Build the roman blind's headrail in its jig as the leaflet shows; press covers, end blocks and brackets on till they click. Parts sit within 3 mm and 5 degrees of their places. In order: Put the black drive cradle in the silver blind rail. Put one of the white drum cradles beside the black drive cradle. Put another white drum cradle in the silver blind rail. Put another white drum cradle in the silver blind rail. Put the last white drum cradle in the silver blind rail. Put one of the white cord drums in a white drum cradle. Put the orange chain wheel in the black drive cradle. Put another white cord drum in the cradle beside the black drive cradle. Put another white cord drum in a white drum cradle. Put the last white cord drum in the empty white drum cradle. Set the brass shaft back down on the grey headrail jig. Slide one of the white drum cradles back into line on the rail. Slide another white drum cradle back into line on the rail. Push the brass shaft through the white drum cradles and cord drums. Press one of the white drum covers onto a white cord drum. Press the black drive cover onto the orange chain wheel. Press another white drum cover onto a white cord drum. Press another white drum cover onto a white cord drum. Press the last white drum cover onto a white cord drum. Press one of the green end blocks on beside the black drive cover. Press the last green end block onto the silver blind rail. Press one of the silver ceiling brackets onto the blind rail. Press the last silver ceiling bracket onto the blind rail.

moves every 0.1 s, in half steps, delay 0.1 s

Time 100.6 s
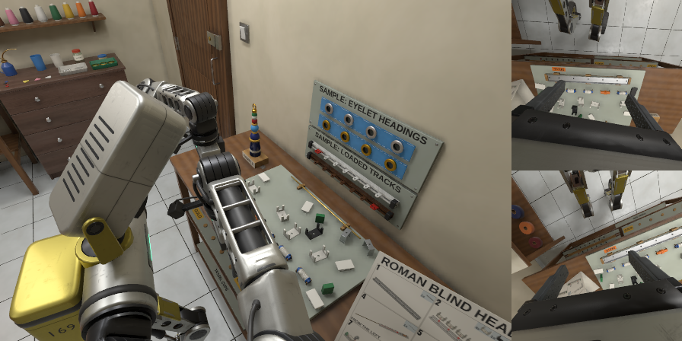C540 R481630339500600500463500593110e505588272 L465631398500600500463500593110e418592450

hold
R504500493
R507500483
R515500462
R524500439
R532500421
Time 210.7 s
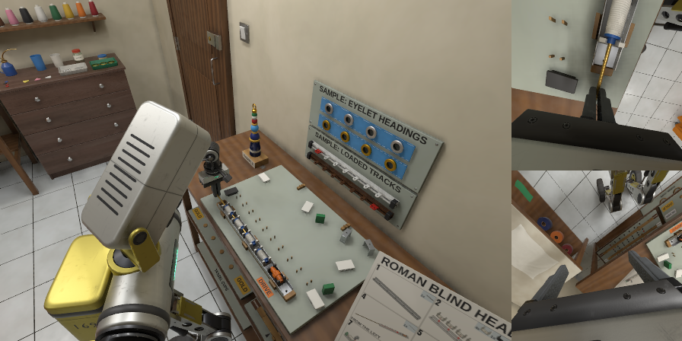C540 R499640266500600500489500599110e465618212 L456704455500600500415500447004e384653447

L512500480e509498508
L505500491500500500513e505502503
L503500497e501502502
hold
L500500500
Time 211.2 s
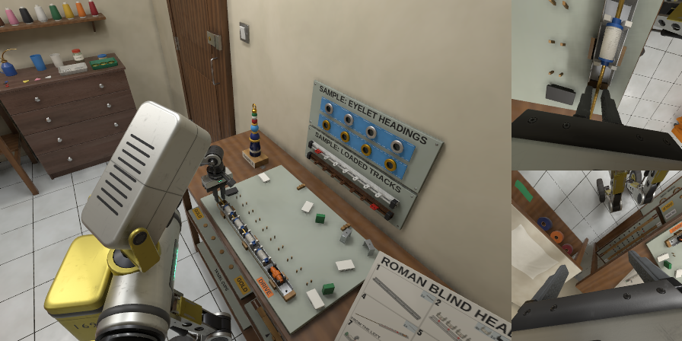C540 R499640266500600500489500599110e465618212 L459705451500600500415500447017e387653449

L498500501
L492500512
L483500527
L470500545
L459500561e473506476
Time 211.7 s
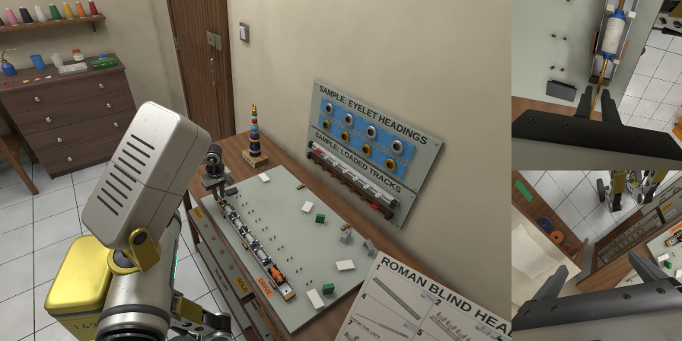C540 R499640266500600500489500599110e465618212 L457704453500600500415500447017e385653448

L456500569e477508478
L455502572e481502482
L454502571e484498487
L457500568e491500492
L468500552e493498495
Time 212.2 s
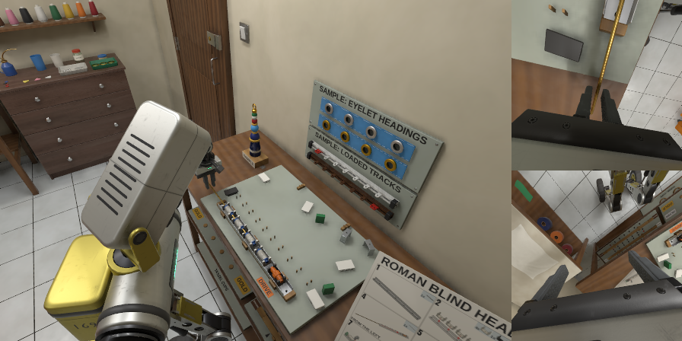C540 R499640266500600500489500599110e465618211 L445705472500600500415500447017e379654443

L478500533
L490500516
L498500504500500500500
hold
L500500500
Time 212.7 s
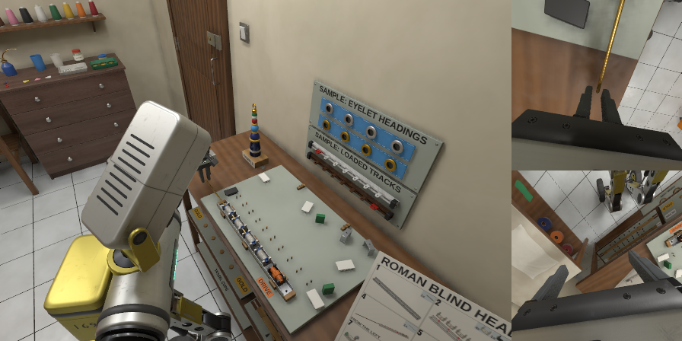C540 R499640266500600500489500599110e465618211 L440705480500600500415500447017e379653442

L500500500500500500482
hold
hold
hold
L500500497
L507500489
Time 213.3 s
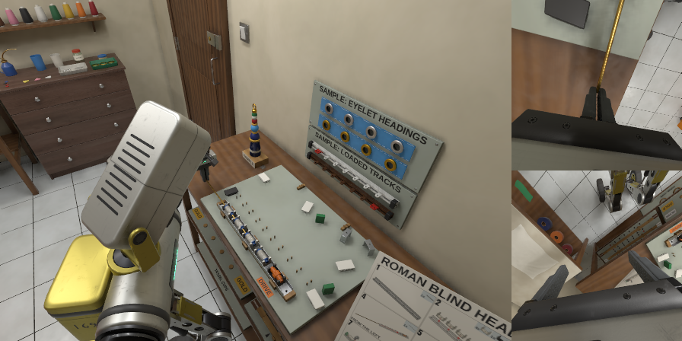C540 R499640266500600500489500599110e465618211 L440705480500600500415500447005e379653442

L514500479
L520500468
L524500460e504506502
L527500457e505508503
L527498457e507504505
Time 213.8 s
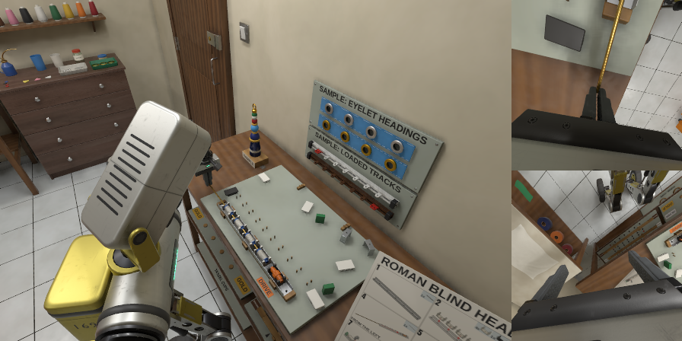C540 R499640266500600500489500599110e465618211 L445705472500600500416500447005e379653442

L527498457
L528500459
L528500459
L526500459e514502511
L526498459e514504511
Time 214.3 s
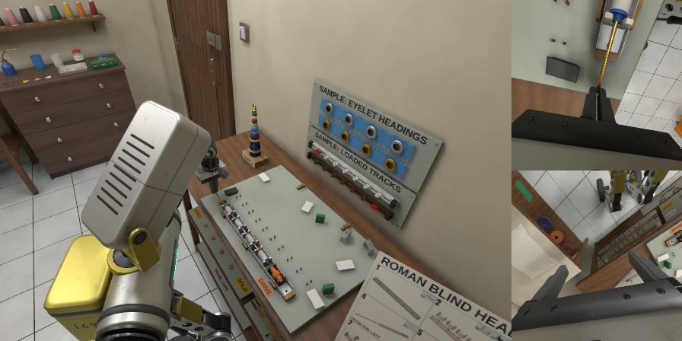C540 R499640266500600500489500599110e465618211 L452705461500600500415500447005e382653445

L527498457e517500515
L527500457e521498516
L527500460e522496518
L525500461e522496518
L522500464e521496516
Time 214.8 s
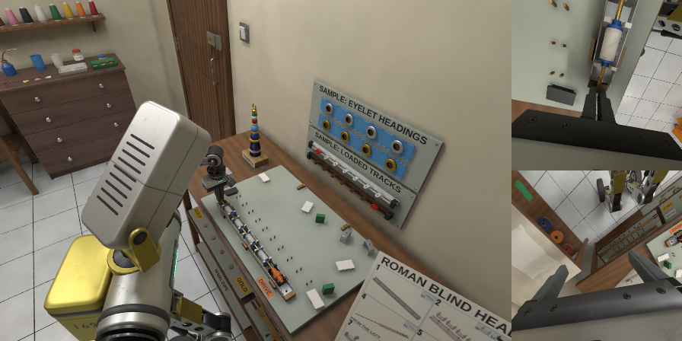C540 R499640266500600500489500599110e465618212 L460704449500600500415500447005e387653449

L519498472e519498513
L513500481
L505500491
hold
hold
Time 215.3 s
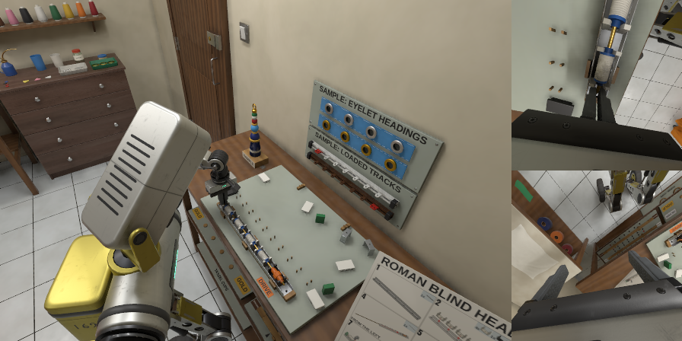C540 R499640266500600500489500599110e465618212 L463704444500600500415500447005e392652452

hold
L502500499
L503500497
hold
hold
hold
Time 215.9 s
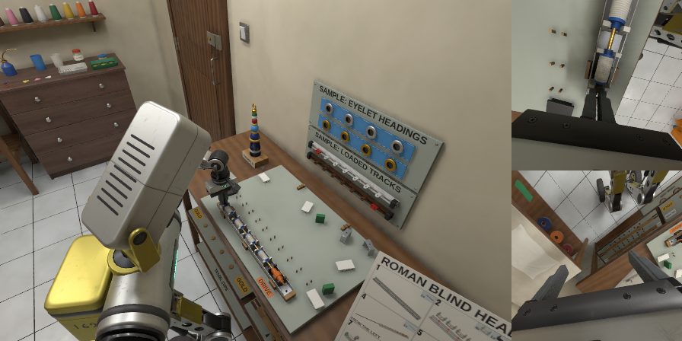C540 R499640266500600500489500599110e465618212 L463705443500600500415500447005e392652453

L500498500502500499510
L500498500500500500508
L500500500500500500500
hold
L498494501
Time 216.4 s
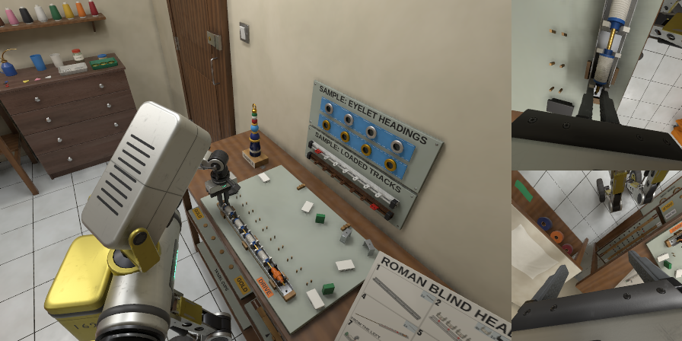C540 R499640266500600500489500599110e465618212 L463704443500600500415501447012e392652453

L498480501
L506468511
L520460528
L537468545500502500530e538496521
L552484561
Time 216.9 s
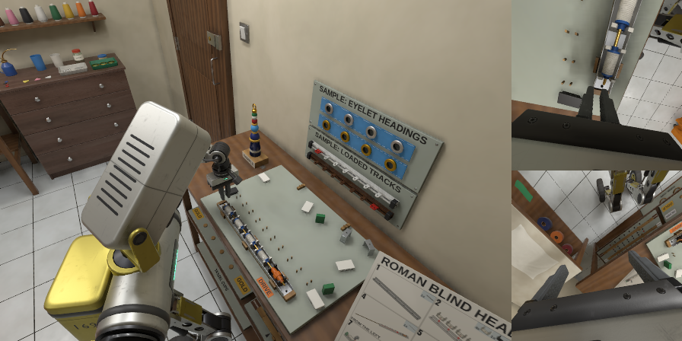C540 R499640266500600500489500599110e465618212 L466697448501600500415501447013e394651454

L564496572500502500500
L569502575
L572502576500502500500
L571500579
L571500579502502499500
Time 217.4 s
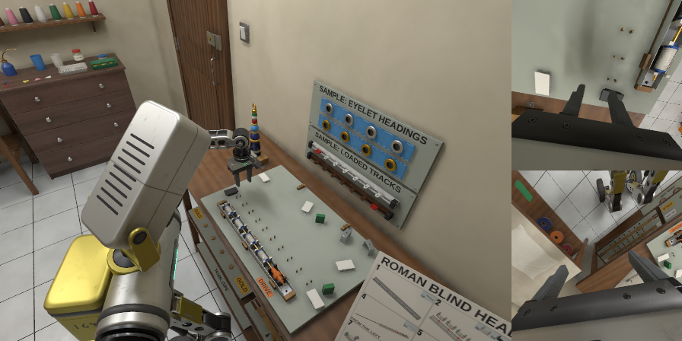C540 R499640266500600500489500599110e465618211 L485696467500600500414500449043e411645461

L570500577502502499500
L566500572
L557502564502502499500
L542508546
L524520527
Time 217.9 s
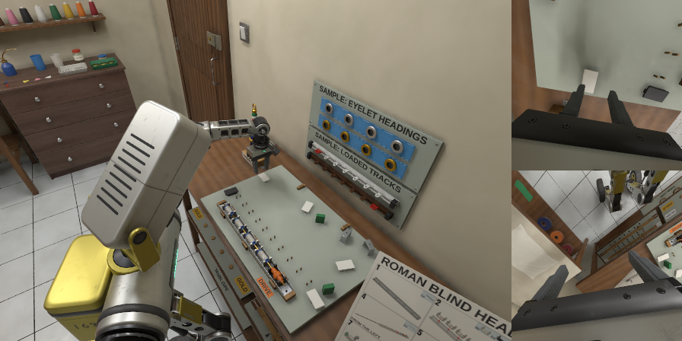C540 R499640266500600500489500599110e465618211 L502696486501600500414500450043e432637464

L510520512
hold
hold
hold
L500510500
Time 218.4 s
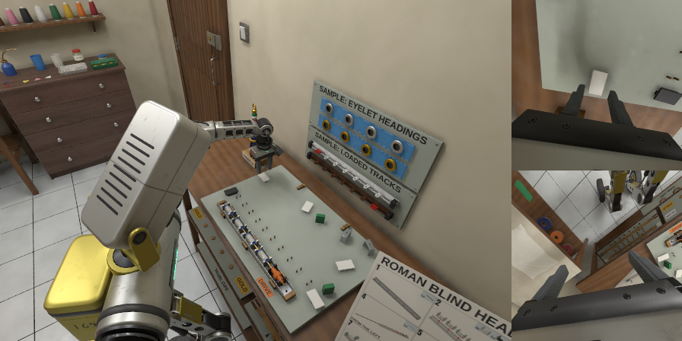C540 R499640266500600500489500599110e465618211 L504699489501600500413501450043e437636464

L499522498501502502500
L499536498
L500544497500500500500
L500540497
L500528500
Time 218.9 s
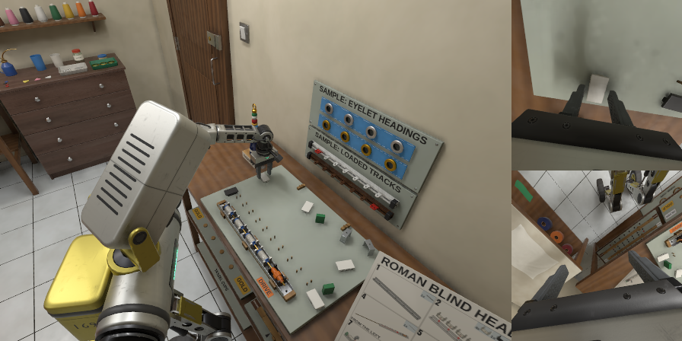C540 R499640266500600500489500599110e465618211 L504707488500600501413500450043e437637464

L500512500
hold
L500500500
L500500500500500500480
hold
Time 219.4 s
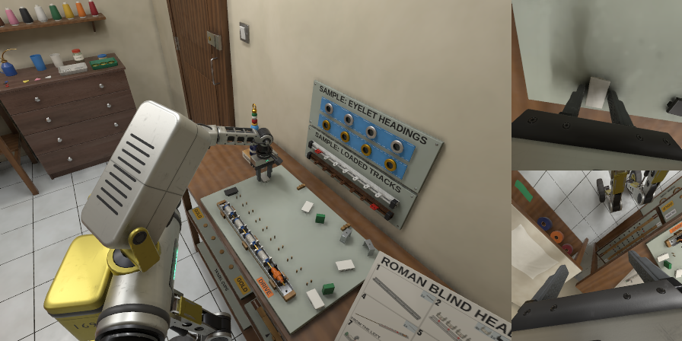C540 R499640266500600500489500599110e465618211 L504710488500600501413500450043e438638464

hold
hold
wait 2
L500486500
L500470500
L497450497
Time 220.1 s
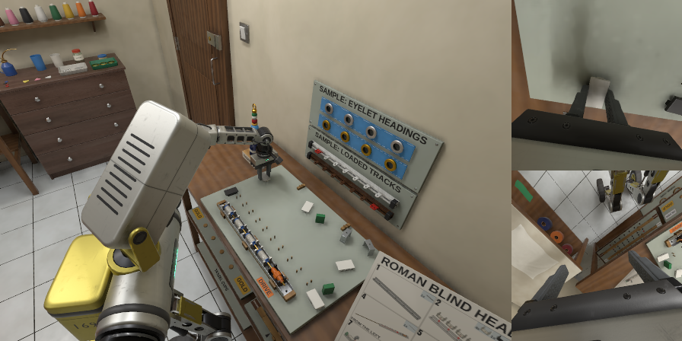C540 R499640266500600500489500599110e465618211 L504708488500600501413501450031e438638464

L494436489
L479446468
L463468445
L452486428498498501500
L447496419
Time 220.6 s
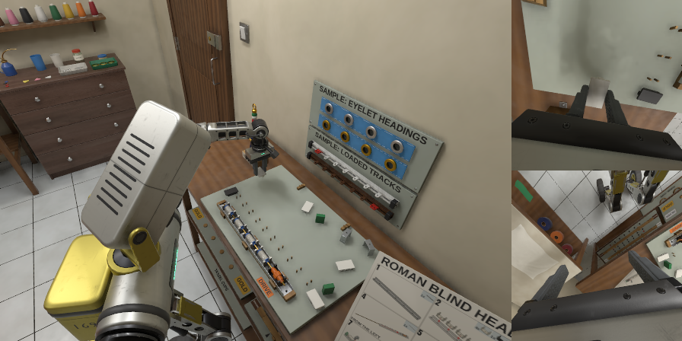C540 R499640266500600500489500599110e465618211 L498695479500600501413501450031e429638464

Re501500502 L445500416e437530492
L444502414498498501500
L446502415
L444502414498498501500
L444502414
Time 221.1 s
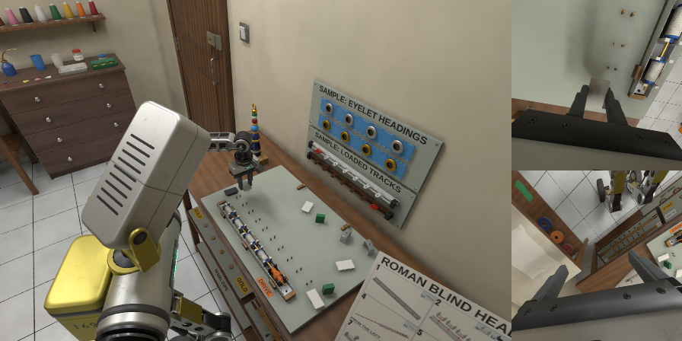C540 R499640266500600500489500599110e465618212 L483695456500600501414501449031e413645462

L445502416498498501500
L451502424e466516486
L460502437e473514489
L474508459e484512493
L487514477e492506496
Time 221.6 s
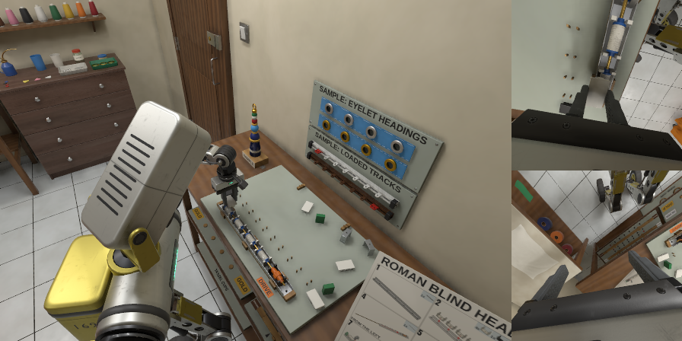C540 R499640266500600500489500599110e465618212 L470695437500600501415501448031e402649458

L495512491e494500499
hold
hold
hold
L502506499500498500500
L502514496
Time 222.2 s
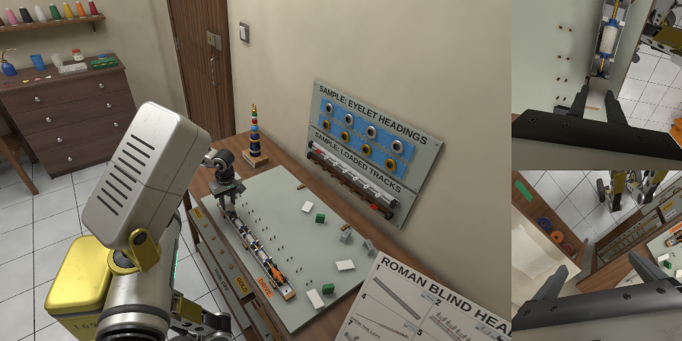C540 R499640266500600500489500599110e465618212 L469697435500600500415500448031e401650458

L503516497
L500516500502500499500
L500510500
hold
hold
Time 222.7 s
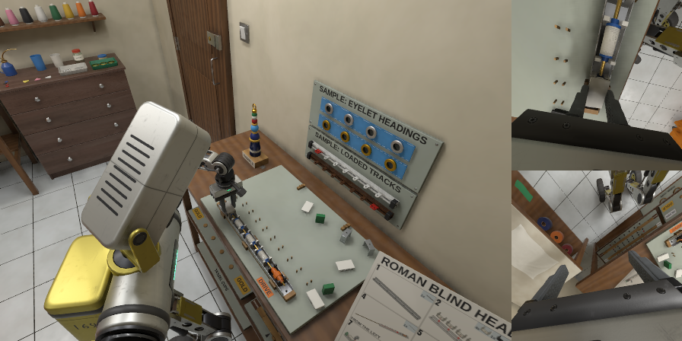C540 R499640266500600500489500599110e465618212 L469700434501600501415501447031e401649458

L500510500
L500518500
L500524500
L498530501
L498530501
hold
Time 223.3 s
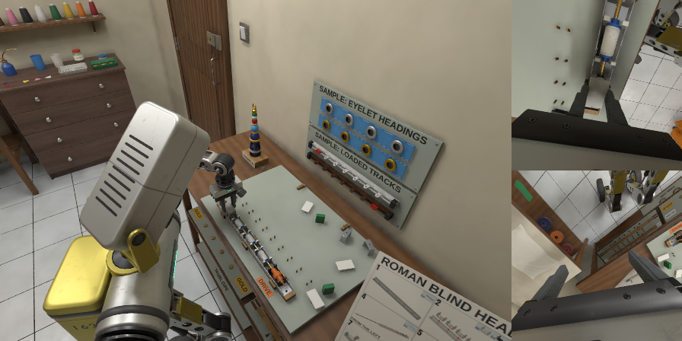C540 R498640266500600500489500599110e465618212 L469701434501600501415501447031e401649458

L500524500
L500516500
L500510500
L500504500
hold
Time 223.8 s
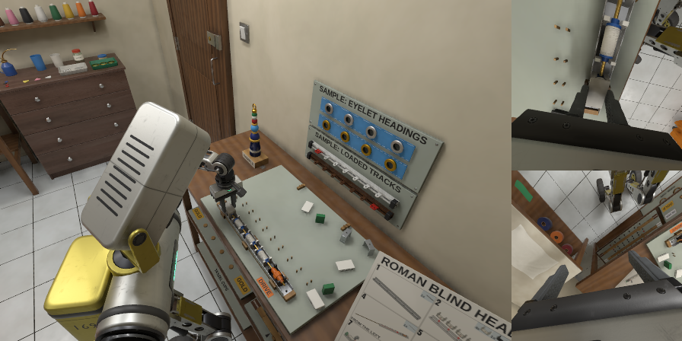C540 R499640266500600500489500599110e465618212 L469701434501600501415501447031e401649458

L500502500
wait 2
L500512500
L500520500
L498530501e500506497
L498538501
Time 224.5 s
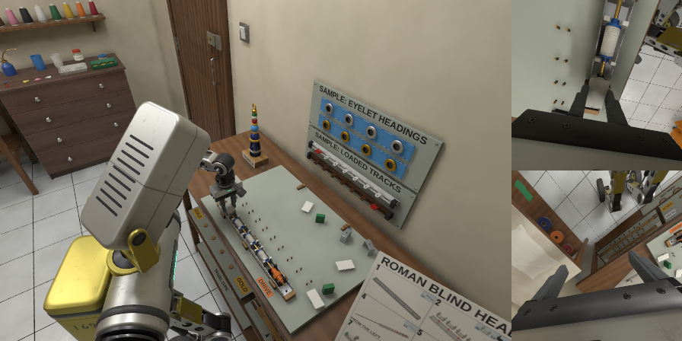C540 R499640266500600500489500599110e465618212 L469701434501600501415501447031e401648458

hold
L498538501
L503504503498500501500
hold
L503504503
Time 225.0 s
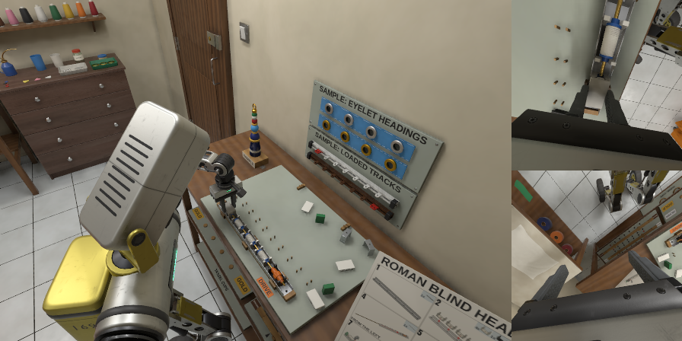C540 R499640266500600500489500599110e465618211 L469701434501600501415501447031e401649458

hold
hold
L503504503502500499512
hold
hold
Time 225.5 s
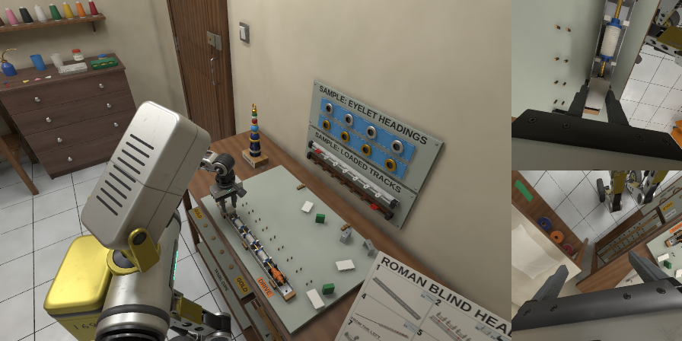C540 R499640266500600500489500599110e465618212 L469701435501600502415502447043e401649458

hold
L500492500
L500478503500498500500
L499470511497484500500
L499472524497466500500
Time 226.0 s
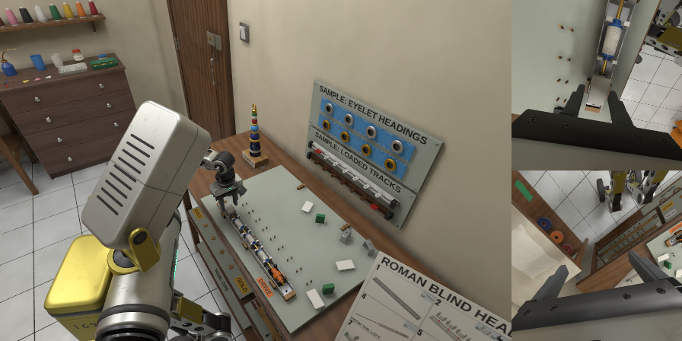C540 R499640266500600500489500599110e465618212 L470698435501600502416502445043e401649458

L497482538500450500500
L499492547500438500500e492510493
L499498550500434500500e492512493
L498502551500432500500e491506495
L498502551500432500500e492504496
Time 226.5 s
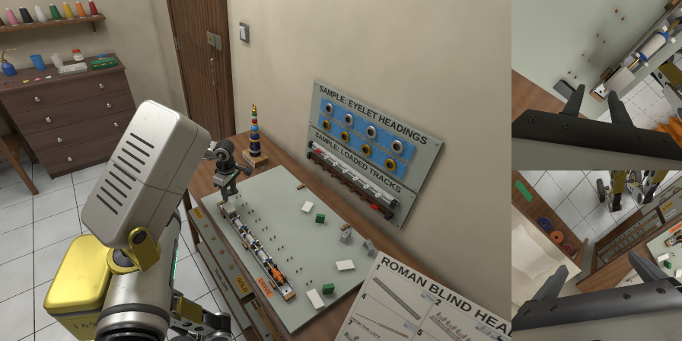C540 R499640266500600500489500599110e465618211 L469695447501600501456501410043e399651456

L499500552500434500500e496504498
L499500552500434500500e499504498
L499500550500432500500e500502500
L499502547500436500500e501500502
L498504542500444500500e504500502
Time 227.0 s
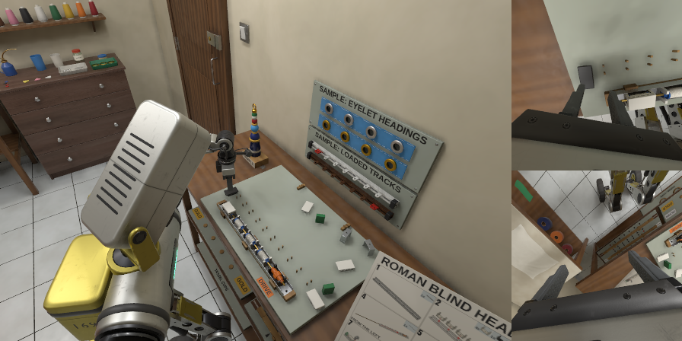C540 R499640266500600500489500599110e465618211 L469695461500600500519500402043e398652456

L500512531500458500500e500502500
L501524517500478500500
L501526507500492500500
hold
hold
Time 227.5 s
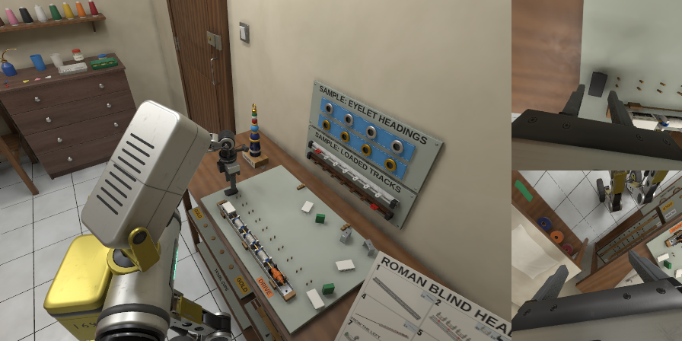C540 R499640266500600500489500599110e465618211 L469699467500600500545500410043e398652456

L500500500502500499500
hold
hold
L500508497
L500520497
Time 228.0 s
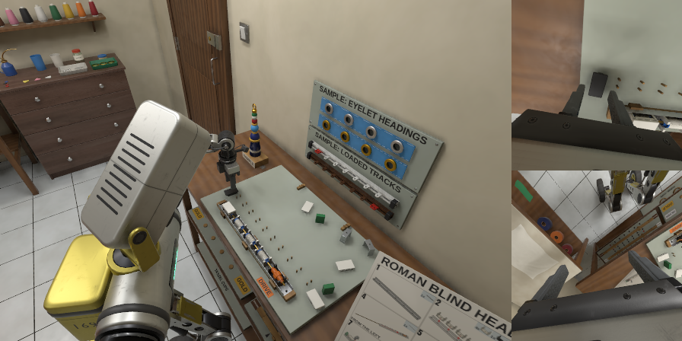C540 R499640266500600500489500599110e465618211 L469700467501600501545500411043e398652456

L499536498
L499544498
L499538498
L502526499e503504500
L500512500e502508499
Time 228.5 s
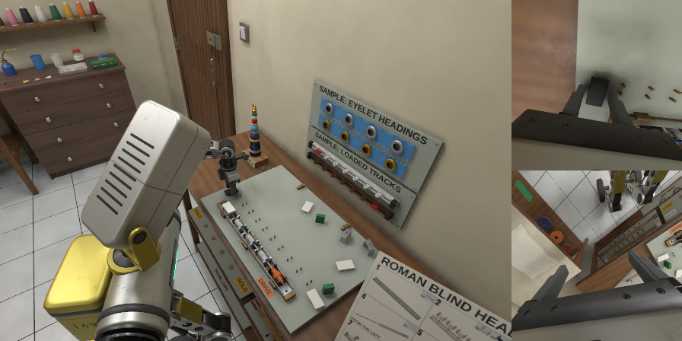C540 R499640266500600500489500599110e465618211 L469709466500600500545500411043e397651455

hold
hold
L500500500498500501480
hold
hold
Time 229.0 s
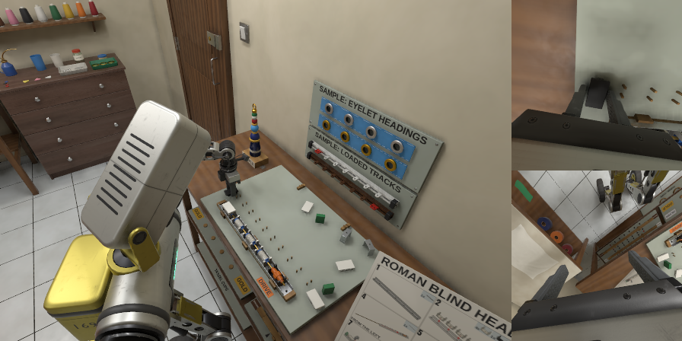C540 R499640266500600500489500599110e465618211 L469710466500600500545500411031e397652455

hold
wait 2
L500488500500500500490
L500470500
L500448497
L504434492500504500500
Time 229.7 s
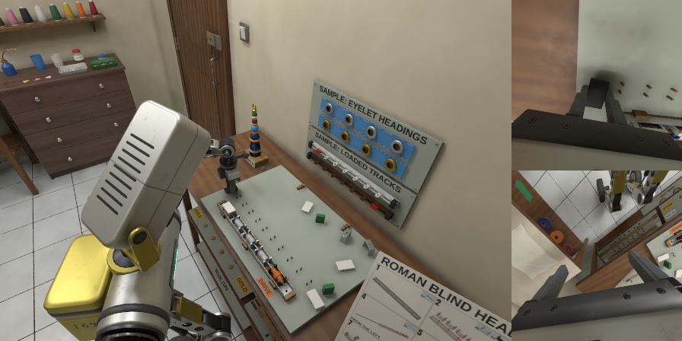C540 R499640266500600500489500599110e465618211 L469705466500600500545500411031e397652456

L513442471500514500500e513498507
L523460446500522500500e524496511
L533480427500530500500e531488516
L539494412500538500500e542480520
L541502405500540500500e556478522
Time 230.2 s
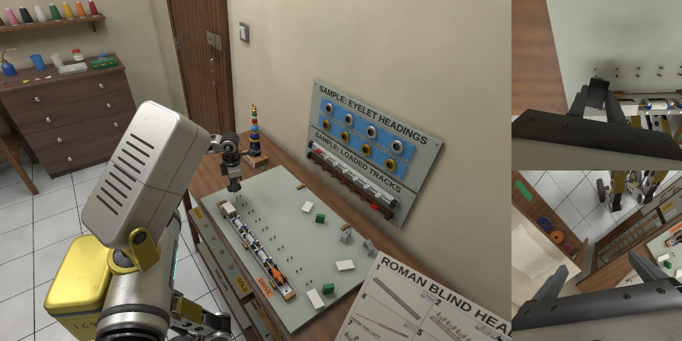C540 R499640266500600500489500599110e465618211 L475694453500600501526501404031e402650458

L541502405500540500500
L542500406498540501500
L541500405497540500500
L542500406499540498500
L542500406499540498500
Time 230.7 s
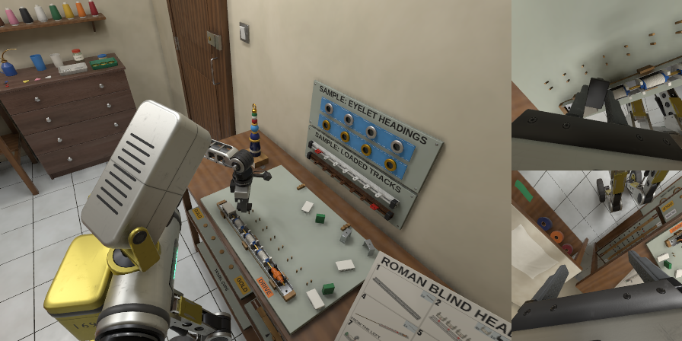C540 R499640266500600500489500599110e465618211 L486694427500600501488501401031e422641464

L541500405498540501500
L541500405498540501500e617450480
L544500405499540498500
L544498405499540498500
L542500406497540500500
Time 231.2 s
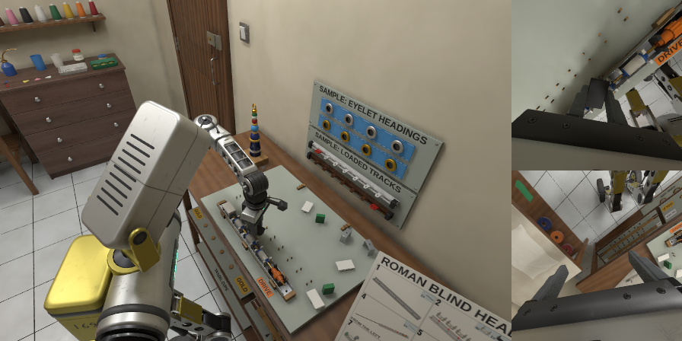C540 R499640266500600500489500599110e465618211 L497694400500600501451501413031e453628459

L542500406497540500500
L544500405499540498500
L541500408500540500500
L535500420500534500500e568490432
L529504438499528498500e550494441
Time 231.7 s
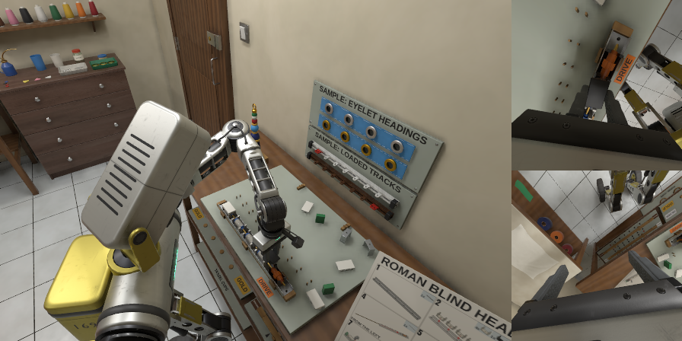C540 R499640266500600500489500599110e465618211 L508694374499600501422500438031e481623442

L520514461499518498500
L509522482499508498500
L503514495
hold
L500500500
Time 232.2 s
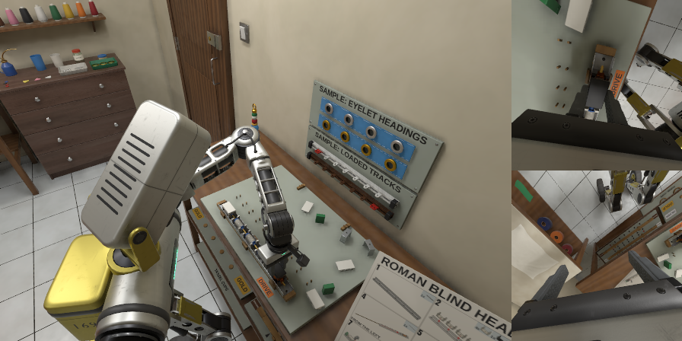C540 R499640266500600500489500599110e465618211 L512697367500600500415500447031e489624433

hold
L500502500
L500508497
L500514497
L500516497
L502516499
hold
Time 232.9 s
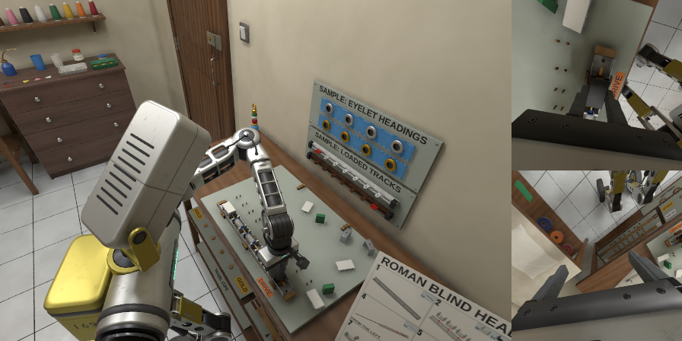C540 R499640266500600500489500599110e465618211 L512700366500600500415500447031e490625432

hold
hold
L500512500
L500520500
L498526501
L500532503
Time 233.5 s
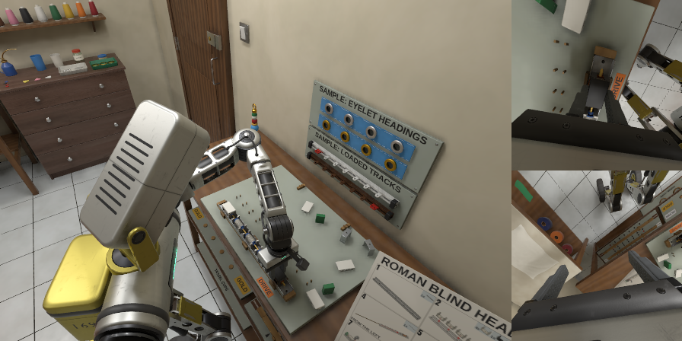C540 R498640266500600500489500599110e465618211 L512701366501600500415501447031e490625432

L501532502
hold
L501526502
L501518502
L501512502
L501506502
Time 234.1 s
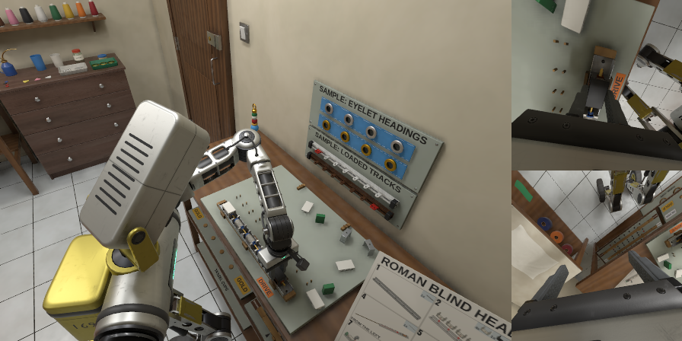C540 R498640266500600500489500599110e465618211 L512701366500600500415500447031e490626432

hold
hold
L500504500500500500512
hold
hold
hold
